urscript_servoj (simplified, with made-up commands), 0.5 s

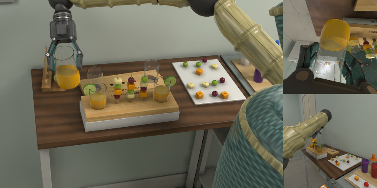R joints 115 -3 55 56 -7 -94 78, 752 228 189, -63 31 -72, -53 -84 11, 75. Torso joints 539. Base. Camera -300 770 955, 62 -51 -59, -60 -80 7
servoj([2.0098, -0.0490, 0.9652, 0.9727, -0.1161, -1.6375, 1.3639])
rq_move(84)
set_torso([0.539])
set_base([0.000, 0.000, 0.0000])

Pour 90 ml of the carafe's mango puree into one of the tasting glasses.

servoj([2.1243, -0.0501, 0.8110, 0.9834, -0.3047, -1.7252, 1.3838])
rq_move(115)
set_base([0.000, 0.000, -0.0001])
